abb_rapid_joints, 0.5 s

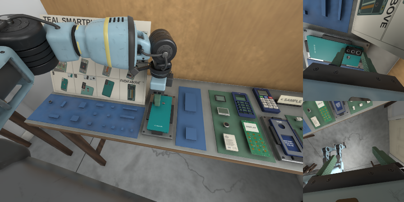R joints 63 131 -4 124 136 -93 22, 287 -409 285, 0 0 -100, 0 -100 0, 110. L joints 129 23 -100 89 -83 83 -18, 545 87 37, -1 0 -100, 99 11 -1, 51. Torso joints 322. Base. Head 16 50. Camera 216 21 414, 62 18 -77, 27 -96 0
T_ROB_R: MoveAbsJ [62.7,131.3,-4.5,123.7,136.5,-93.1,22.0], vmax, fine, tool0;
T_ROB_R: g_MoveTo 110.0;
T_ROB_L: MoveAbsJ [129.2,22.7,-100.1,89.5,-83.3,82.9,-18.2], vmax, fine, tool0;
T_ROB_L: g_MoveTo 50.6;
Set_torso [321.6];
Set_base [0.0,0.0,0.0];
Set_head [16.0,50.0];

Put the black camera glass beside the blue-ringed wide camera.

T_ROB_R: MoveAbsJ [62.7,131.3,-4.5,123.7,136.5,-93.2,22.0], vmax, fine, tool0;
T_ROB_L: MoveAbsJ [129.2,23.0,-100.2,89.8,-83.9,82.7,-18.1], vmax, fine, tool0;
T_ROB_L: g_MoveTo 49.3;
Set_base [-0.1,-0.1,0.0];
